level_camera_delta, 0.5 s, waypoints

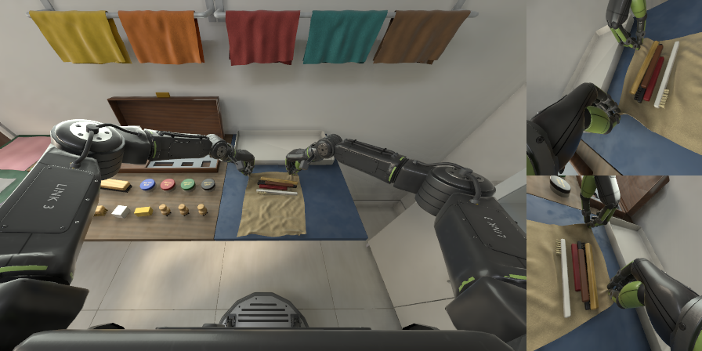R 125 554 501, 0 100 1, -71 0 70, 0, tips 15 45 122, 22 56 126, 4 51 124, -12 49 122, -27 51 109. L -72 558 501, -1 100 0, -71 -1 -70, 0, tips 16 -45 122, 21 -55 125, 4 -52 124, -12 -50 121, -27 -52 109. Base. Head 0 49. Camera 1405, 0 75 66, 100 0 0

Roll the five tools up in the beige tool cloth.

R500500500t502512495i498490496m500499499r500500500l500500500 L500500500t501489496i499510496m500501499r500500500l500500500
